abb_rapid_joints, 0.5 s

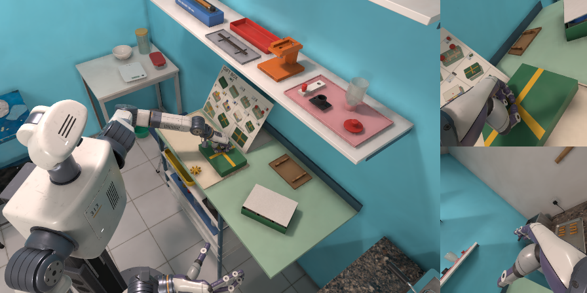R joints 9 16 -14 141 12 -49 98, 500 -82 428, 50 86 3, 86 -50 8, 96, tips 15 -12 123, 21 106 124, 4 106 125, -13 107 122, -28 104 102. L joints -42 51 31 95 53 -35 11, 353 626 43, 7 3 -100, -92 -38 -7, 0, tips 18 -36 106, 19 -54 108, 6 -43 69, -10 -40 61, -21 -40 55. Torso joints 889. Camera 562 -422 1248, -14 66 -74, 98 22 1
T_ROB_R: MoveAbsJ [8.6,16.3,-14.2,141.1,11.8,-49.0,98.3], vmax, fine, tool0;
T_ROB_R: g_MoveTo 96.0;
T_ROB_R: Set_thumb [14.9,-12.0,123.1];
T_ROB_R: Set_index [21.1,105.6,124.2];
T_ROB_R: Set_middle [3.9,106.3,125.3];
T_ROB_R: Set_ring [-12.5,106.7,121.6];
T_ROB_R: Set_little [-28.1,104.4,102.2];
T_ROB_L: MoveAbsJ [-42.2,51.3,31.1,94.6,52.8,-35.4,11.0], vmax, fine, tool0;
T_ROB_L: g_MoveTo 0.0;
T_ROB_L: Set_thumb [17.7,-36.0,105.9];
T_ROB_L: Set_index [19.3,-54.2,107.9];
T_ROB_L: Set_middle [6.5,-43.4,68.9];
T_ROB_L: Set_ring [-9.6,-40.0,61.3];
T_ROB_L: Set_little [-20.8,-40.1,55.3];
Set_torso [888.9];

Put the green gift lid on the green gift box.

T_ROB_R: MoveAbsJ [8.6,16.3,-14.1,141.1,11.9,-48.9,98.3], vmax, fine, tool0;
T_ROB_L: MoveAbsJ [-43.0,51.4,32.3,95.5,52.9,-36.3,11.3], vmax, fine, tool0;
T_ROB_L: Set_thumb [18.3,-38.8,104.4];
T_ROB_L: Set_index [18.8,-52.2,106.9];
T_ROB_L: Set_middle [6.5,-43.8,67.2];
T_ROB_L: Set_ring [-10.5,-41.9,58.3];
T_ROB_L: Set_little [-21.3,-40.3,54.2];
